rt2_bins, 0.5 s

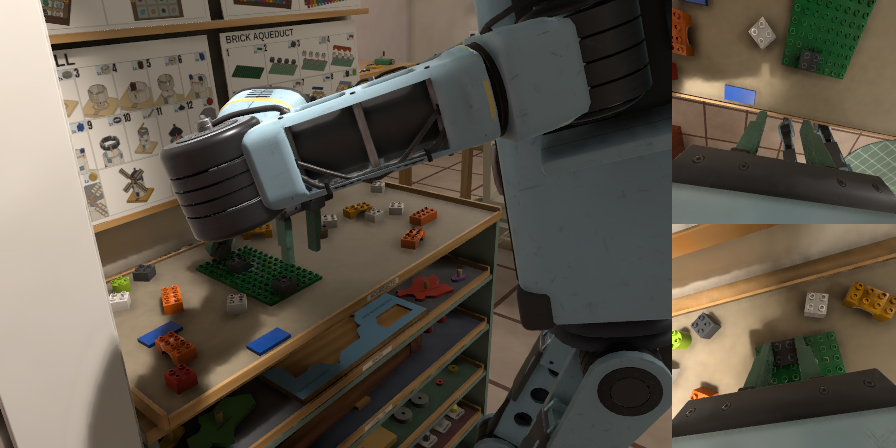R 613 -86 855, 49 -23 -84, -43 -90 0, 30. L 378 58 932, 0 -1 -100, -43 -90 0, 47. Base. Camera 70 804 1305, 29 -88 -38, -95 -30 -5

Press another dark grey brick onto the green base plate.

0 134 131 126 122 143 128 255 128 128 128 128 128 128 147 128 128 128
